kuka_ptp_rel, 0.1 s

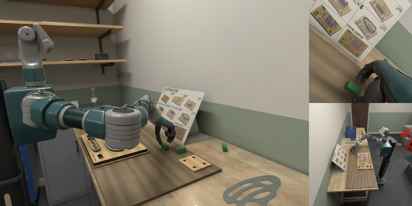R joints 82 57 -86 115 52 -70 63, 555 -173 57, 0 -1 -100, 100 0 0, 33, tips 15 23 124, 23 71 125, 6 70 125, -10 41 66, -21 39 60. Torso joints 688. Base. Camera 105 -919 416, 47 86 -19, 87 -48 -5

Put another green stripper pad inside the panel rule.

; hold
